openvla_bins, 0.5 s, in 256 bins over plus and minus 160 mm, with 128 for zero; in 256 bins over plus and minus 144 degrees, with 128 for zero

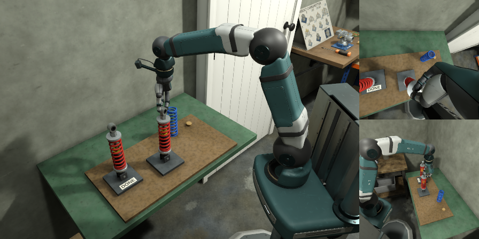R -73 -40 1098, -11 99 2, 17 0 99, 13, tips 15 32 123, 18 53 122, 2 66 124. Base. Camera 928, -2 -80 -60

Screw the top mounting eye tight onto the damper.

129 128 128 128 140 137 0 128 128 128 128 128 128 128 128 128 128 128 128
